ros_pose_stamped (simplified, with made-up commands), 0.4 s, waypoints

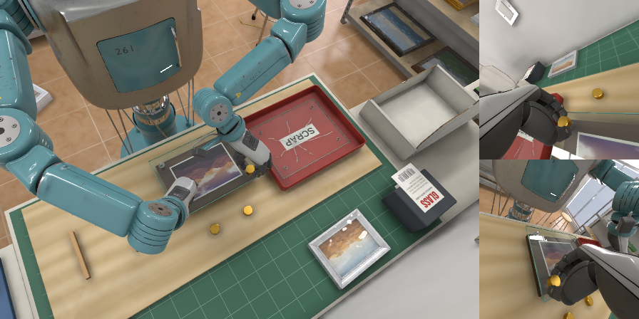R 530 -85 65, 0 -1 -100, -62 78 -1, 16, tips 15 31 124, 24 63 126, 6 62 125. L 525 105 65, 0 0 -100, -74 -67 0, 17, tips 15 -30 124, 24 -62 126, 6 -63 125. Base. Camera 770 -123 768, -36 28 -89, 51 86 6
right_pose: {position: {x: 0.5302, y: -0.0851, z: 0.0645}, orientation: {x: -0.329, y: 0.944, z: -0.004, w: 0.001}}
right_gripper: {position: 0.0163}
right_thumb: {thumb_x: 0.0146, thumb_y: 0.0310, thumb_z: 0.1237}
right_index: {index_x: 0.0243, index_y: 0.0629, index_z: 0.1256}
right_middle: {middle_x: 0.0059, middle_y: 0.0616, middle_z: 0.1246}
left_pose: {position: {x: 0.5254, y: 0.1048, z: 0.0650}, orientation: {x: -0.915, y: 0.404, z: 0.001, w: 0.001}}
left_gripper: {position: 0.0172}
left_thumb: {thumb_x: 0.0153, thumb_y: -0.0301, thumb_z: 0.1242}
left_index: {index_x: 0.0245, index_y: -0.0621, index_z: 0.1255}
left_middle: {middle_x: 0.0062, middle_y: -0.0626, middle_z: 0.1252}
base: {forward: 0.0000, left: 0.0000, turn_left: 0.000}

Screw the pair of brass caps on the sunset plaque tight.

right_pose: {position: {x: 0.5300, y: -0.0833, z: 0.0668}, orientation: {x: 0.054, y: 0.999, z: -0.004, w: 0.003}}
right_gripper: {position: 0.0017}
right_thumb: {thumb_x: 0.0164, thumb_y: 0.0455, thumb_z: 0.1191}
right_index: {index_x: 0.0222, index_y: 0.0530, index_z: 0.1219}
right_middle: {middle_x: 0.0058, middle_y: 0.0548, middle_z: 0.1223}
left_pose: {position: {x: 0.5265, y: 0.1061, z: 0.0658}, orientation: {x: -0.677, y: 0.736, z: 0.001, w: -0.002}}
left_gripper: {position: 0.0020}
left_thumb: {thumb_x: 0.0164, thumb_y: -0.0449, thumb_z: 0.1202}
left_index: {index_x: 0.0230, index_y: -0.0547, index_z: 0.1233}
left_middle: {middle_x: 0.0061, middle_y: -0.0572, middle_z: 0.1234}
base: {forward: 0.0000, left: -0.0001, turn_left: 0.000}
